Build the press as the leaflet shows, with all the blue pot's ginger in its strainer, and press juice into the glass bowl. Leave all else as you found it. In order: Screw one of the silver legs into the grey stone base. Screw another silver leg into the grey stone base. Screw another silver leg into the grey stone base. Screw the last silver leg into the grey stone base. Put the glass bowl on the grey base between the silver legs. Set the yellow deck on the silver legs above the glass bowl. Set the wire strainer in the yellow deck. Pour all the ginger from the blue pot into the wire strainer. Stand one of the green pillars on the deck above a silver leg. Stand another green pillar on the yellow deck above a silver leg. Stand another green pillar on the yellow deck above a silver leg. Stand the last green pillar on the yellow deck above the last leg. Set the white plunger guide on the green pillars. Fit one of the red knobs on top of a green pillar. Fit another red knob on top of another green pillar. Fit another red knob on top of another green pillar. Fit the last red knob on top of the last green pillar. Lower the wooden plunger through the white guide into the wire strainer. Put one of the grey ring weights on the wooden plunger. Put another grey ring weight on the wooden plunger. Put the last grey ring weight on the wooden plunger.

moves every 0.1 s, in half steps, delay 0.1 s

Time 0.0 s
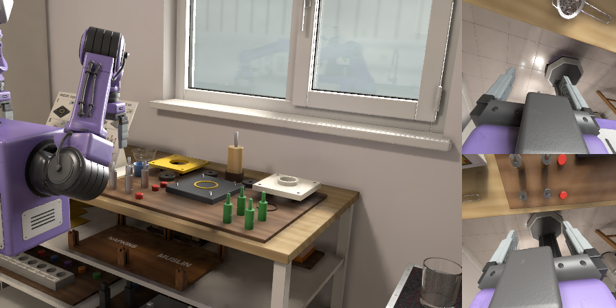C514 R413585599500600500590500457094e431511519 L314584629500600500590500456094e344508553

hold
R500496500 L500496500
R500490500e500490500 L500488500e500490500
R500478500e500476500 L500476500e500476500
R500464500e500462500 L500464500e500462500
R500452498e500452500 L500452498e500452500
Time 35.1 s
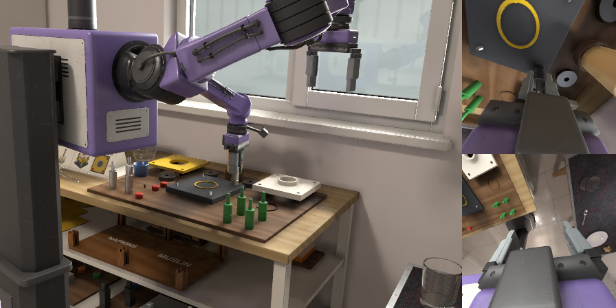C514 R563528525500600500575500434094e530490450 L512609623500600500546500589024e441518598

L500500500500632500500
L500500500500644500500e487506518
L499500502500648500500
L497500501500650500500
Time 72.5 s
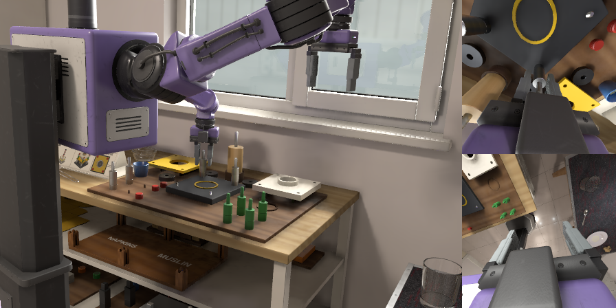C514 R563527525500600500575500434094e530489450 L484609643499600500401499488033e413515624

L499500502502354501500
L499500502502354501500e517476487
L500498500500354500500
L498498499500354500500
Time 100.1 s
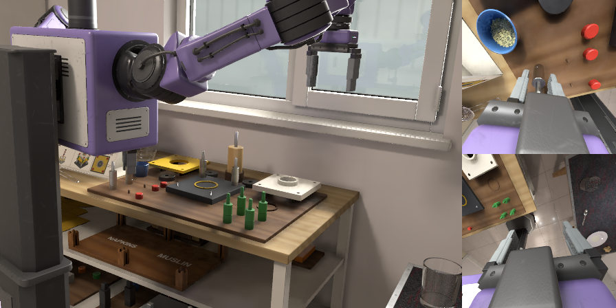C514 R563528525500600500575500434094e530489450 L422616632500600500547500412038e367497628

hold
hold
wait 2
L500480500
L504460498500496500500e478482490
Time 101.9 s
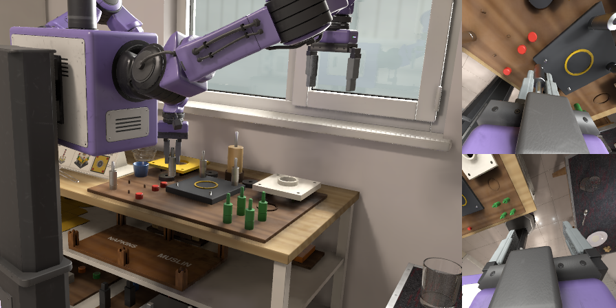C514 R563527525500600500575500434094e530489450 L466600609499600500598500522024e414481610

L617482436501400498500e589506424
L610484440501406498500
L590486450501422498500
L570490462499442497500
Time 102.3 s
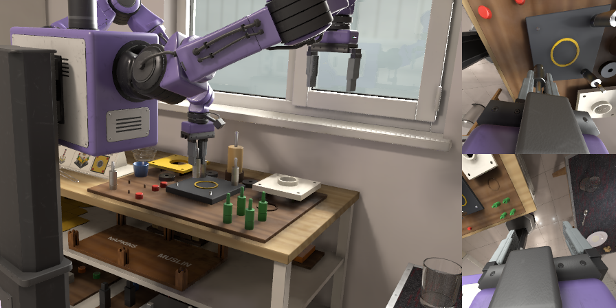C514 R563528525500600500575500434094e530489450 L485597599499600500571500571024e428483598

L541492477499464497500
L519496490
L505498499500494500500
hold
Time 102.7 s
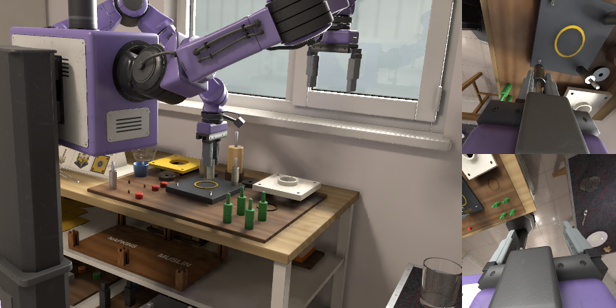C514 R563528525500600500575500434094e530489450 L492596595500600500554500584024e431483594

hold
hold
hold
L499516502
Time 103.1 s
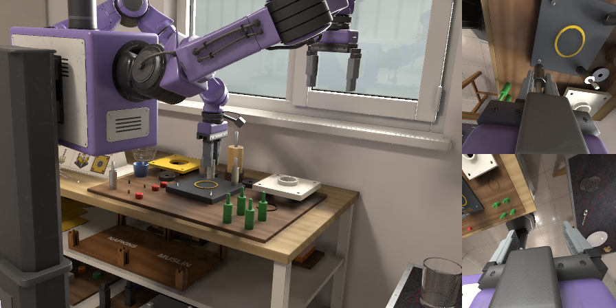C514 R563528525500600500575500434094e530489450 L492596595500600500554500584024e432484594

L499536502
L499550502
L500552500
L498544499e512530507
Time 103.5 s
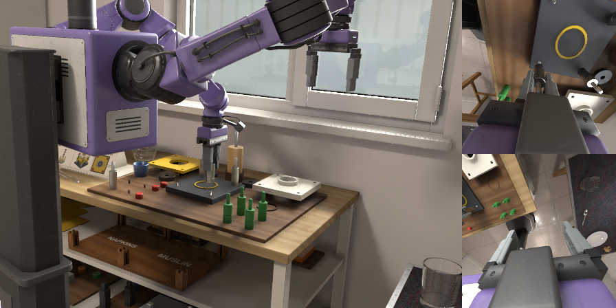C514 R563528525500600500575500434094e530489450 L492602596499600500554500584024e434488594

L498536499e508526509
L499526502e506518506
L499520502
L499516502
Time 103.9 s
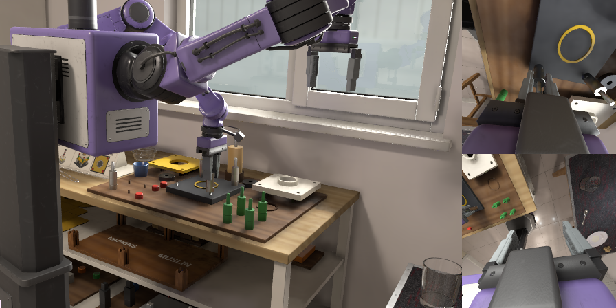C514 R563527525500600500575500434094e530489450 L492607595499600500554500584024e435491595

hold
L499516502500500500500
hold
hold
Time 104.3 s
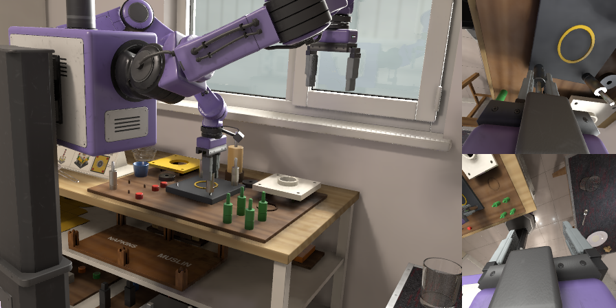C514 R562527525500600500575500434094e530489450 L492607595500600500554500584024e435491595

hold
hold
L499512502
L499510502
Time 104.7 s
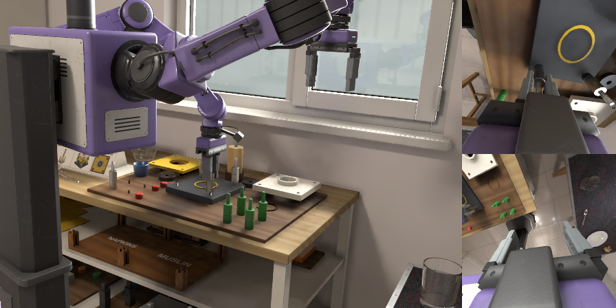C514 R562527525500600500575500434094e530489450 L492607595500600500554499584024e435491595

L501508503
L502506501
L500506500
L498506499
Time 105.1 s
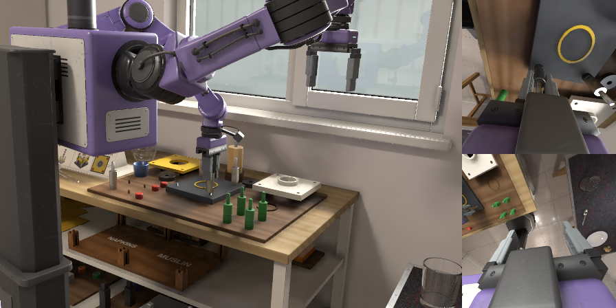C514 R562527525500600500575500434094e530489450 L492607595500600500554500584024e435491595

L496506500
L497506501
L496504502
hold
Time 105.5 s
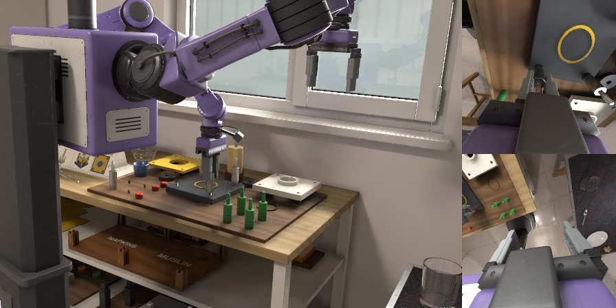C514 R563527525500600500575500434094e530489450 L492607595501600500554499584024e435490595

L498506503
hold
L500506504
hold
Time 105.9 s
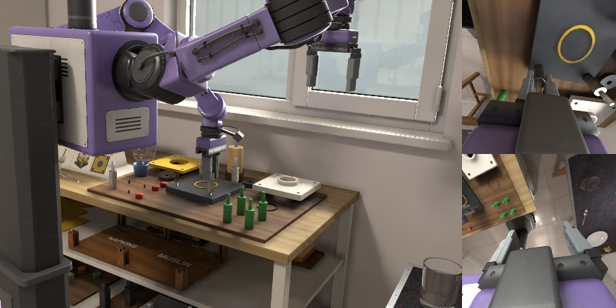C514 R563527525500600500575500434094e530489450 L492607595501600500554500584024e435491595

L501504503
L503506502
L502506501
hold
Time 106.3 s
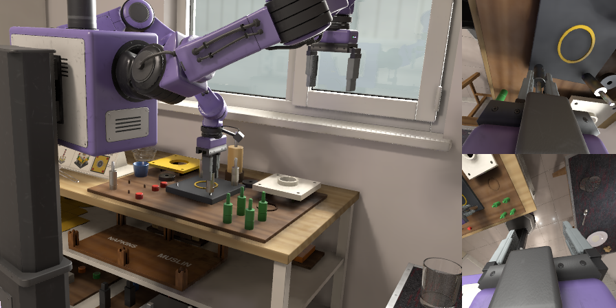C514 R562527525500600500575500434094e530489450 L492607595500600500554500584024e435491595

L501504498
L502506497
hold
L499506497
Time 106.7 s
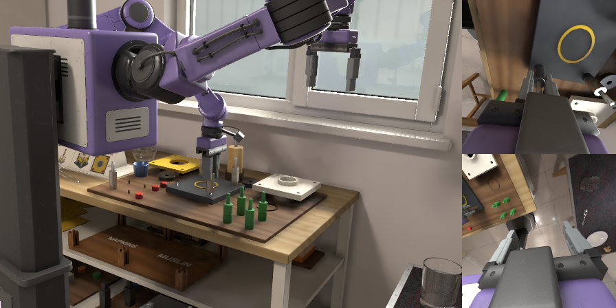C514 R562527525500600500575500434094e530489450 L492607595500600501554500584024e436491594

L498504496
L496504495
hold
L495506497
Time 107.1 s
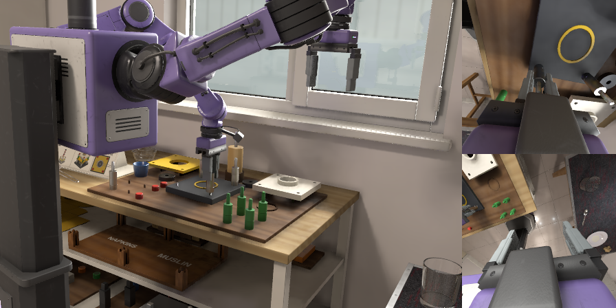C514 R563528525500600500575500434094e530489450 L492607595501600501554499584024e436490594

hold
L492506498
L493506501
hold
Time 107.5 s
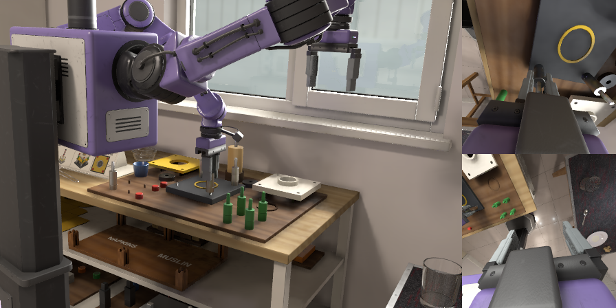C514 R563527525500600500575500434094e530489450 L492607595501600501554499584024e435490594

L494506503
hold
L494506506
L496506507
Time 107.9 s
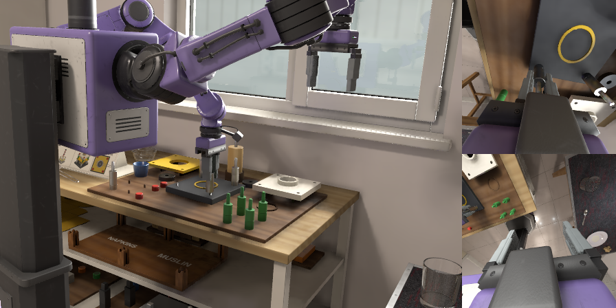C514 R563528525500600500575500434094e530489450 L492607595501600500554499584024e435490595

hold
L501506507
hold
L503506506
